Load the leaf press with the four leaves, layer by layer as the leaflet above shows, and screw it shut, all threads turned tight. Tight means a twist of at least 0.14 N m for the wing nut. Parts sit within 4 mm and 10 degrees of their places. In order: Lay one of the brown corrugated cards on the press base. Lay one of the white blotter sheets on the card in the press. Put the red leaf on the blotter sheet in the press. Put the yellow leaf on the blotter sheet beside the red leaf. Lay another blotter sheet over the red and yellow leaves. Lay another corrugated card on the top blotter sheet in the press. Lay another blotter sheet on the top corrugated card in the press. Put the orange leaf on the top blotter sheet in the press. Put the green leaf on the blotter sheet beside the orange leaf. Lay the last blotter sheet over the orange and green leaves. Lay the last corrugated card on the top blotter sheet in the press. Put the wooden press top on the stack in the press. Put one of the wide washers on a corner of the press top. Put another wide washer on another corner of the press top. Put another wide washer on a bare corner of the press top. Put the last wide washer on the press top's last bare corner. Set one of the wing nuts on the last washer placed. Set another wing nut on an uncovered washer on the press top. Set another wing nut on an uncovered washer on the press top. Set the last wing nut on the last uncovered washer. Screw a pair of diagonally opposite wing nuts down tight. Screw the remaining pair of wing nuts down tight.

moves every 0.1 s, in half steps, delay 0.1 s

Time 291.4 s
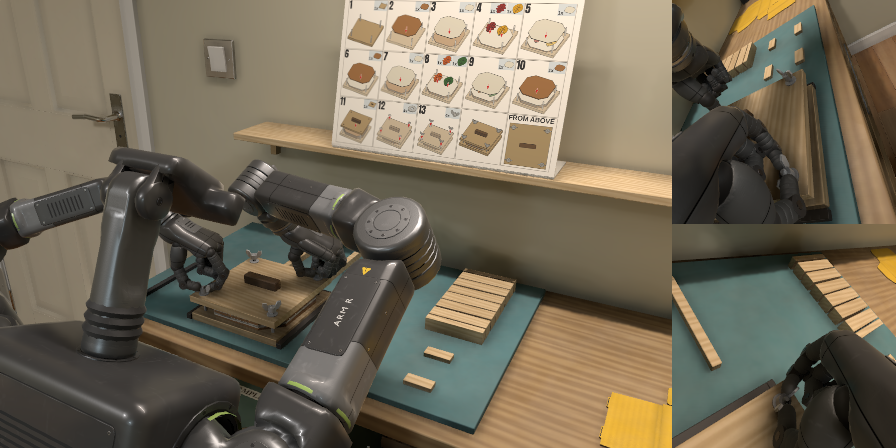C522 R493625497496598517600505498001t512535606i518558607m507544563r490543556l478541551e518575427 L444626484511599491403513521002t522465606i518441610m506455562r490458556l478458551e342604488

R496498497497514504500t510513493i502491496
hold
hold
hold
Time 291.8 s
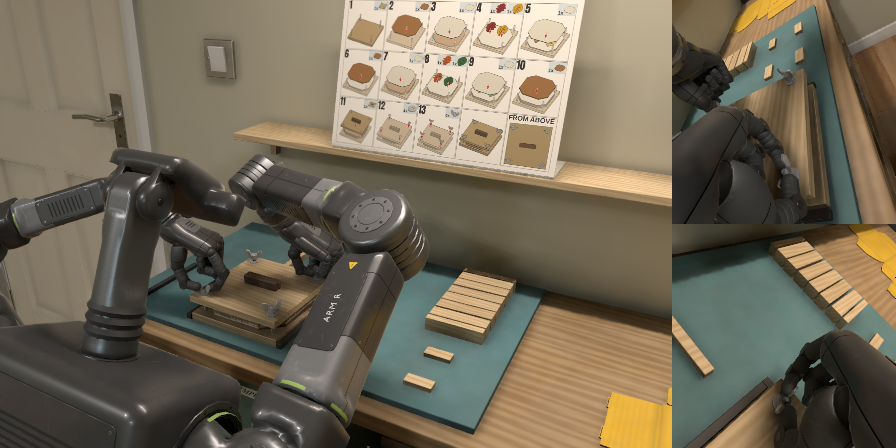C522 R493625496496599517599506490001t512535607i520558607m507544563r490543556l478542551e517575428 L444626484511599491403513521002t522465606i519441610m506455562r490458556l478458551e342603488

R498498497499512503500e482494505
R498498497498524505500e472488507
R496498497498530505500t510513492
R496498497498528505500
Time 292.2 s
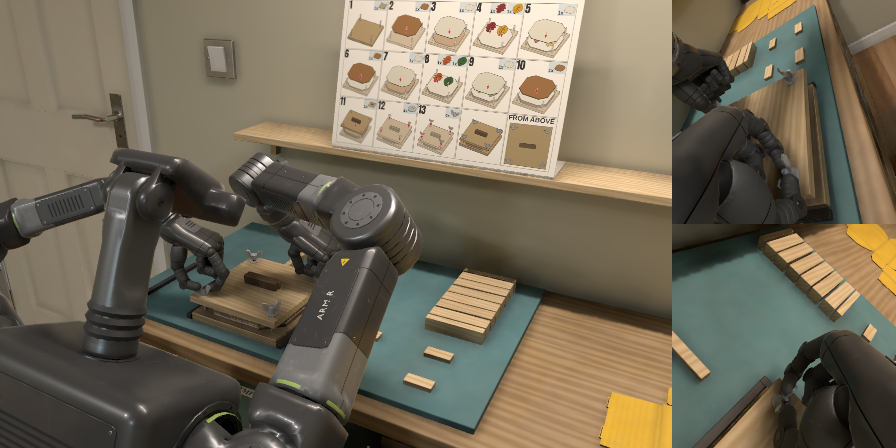C522 R492625496496598517597508477001t512535607i520558607m507544563r490543556l478542551e513573429 L444626484511599491403513521002t522465606i519441610m506455562r490458556l478458551e342603488

R496500497498518505500
hold
hold
L503496494502516499500
